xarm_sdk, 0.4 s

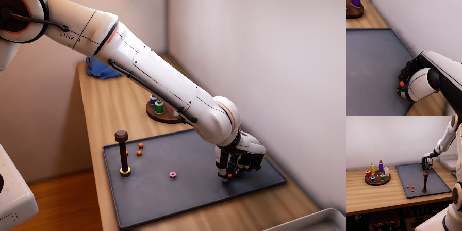R 650 -355 25, -1 0 -100, 100 2 -1, 19, tips 21 46 177, 34 86 178, 9 86 178, -14 57 94, -31 55 85. Base. Camera 112 -676 603, 58 62 -53, 73 -68 1
arm.set_servo_cartesian([649.8, -354.9, 25.3, -179.4, -0.2, 90.9])
arm.set_gripper_position(120)
arm.move_thumb(21.4, 45.8, 176.7)
arm.move_index(33.5, 86.4, 178.3)
arm.move_middle(9.5, 86.4, 177.9)
arm.move_ring(-13.8, 57.2, 94.0)
arm.move_little(-30.6, 55.1, 84.7)
base.move(0.0, 0.0, 0.0)

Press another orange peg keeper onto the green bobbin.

arm.set_servo_cartesian([648.8, -355.1, 24.2, -179.3, -0.1, 90.9])
arm.set_gripper_position(58)
arm.move_thumb(21.4, 51.1, 176.7)
arm.move_index(33.6, 80.6, 178.4)
arm.move_middle(8.9, 81.1, 177.9)
arm.move_ring(-13.9, 57.2, 94.2)
arm.move_little(-30.3, 55.1, 84.7)
base.move(-0.2, -0.2, 0.0)
